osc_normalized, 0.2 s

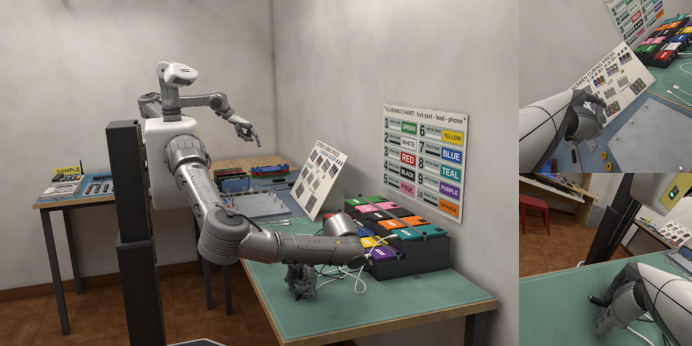R 338 -472 3, -10 -9 -99, -57 82 -2, 5, tips 17 35 122, 18 66 123, 6 47 80, -11 43 71. L 378 406 284, 0 0 -100, -97 23 0, 0, tips 27 -86 102, 31 -119 131, 6 -43 70, -10 -41 63. Base. Camera -4 -1508 633, 22 95 -24, 97 -24 -5

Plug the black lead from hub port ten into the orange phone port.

[0.000, -0.001, -0.002, 0.000, 0.000, 0.000, 1.00, 0.003, 0.013, 0.000, 0.006, -0.013, 0.000, 0.000, 0.000, 0.000, 0.000, 0.000, 0.000, 0.000, 0.000, 0.000, 0.000, 0.000, 0.000, 1.00, 0.000, 0.000, 0.000, 0.000, 0.000, 0.000, 0.000, 0.000, 0.000, 0.000, 0.000, 0.000, 0.000, 0.000, 0.000]
